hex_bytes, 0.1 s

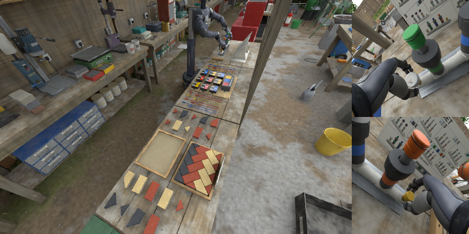R 621 885 2182, -2 100 0, 94 1 -35, 33, tips 15 23 124, 24 70 125, 6 71 125, -10 40 60, -22 39 53. L 792 868 2523, 0 100 0, -88 0 48, 51, tips 16 -14 124, 24 -80 125, 7 -80 126, -10 -40 60, -21 -40 55. Base. Camera 959, -4 72 69, 100 5 0

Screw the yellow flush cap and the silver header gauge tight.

8037FA8017F980B5EAB9E80185A8008007C18008007B980080480883980A8018237FF7F88038088065F18B27F17AD80080A84180080084380180680E8227FB7FF82C800800800
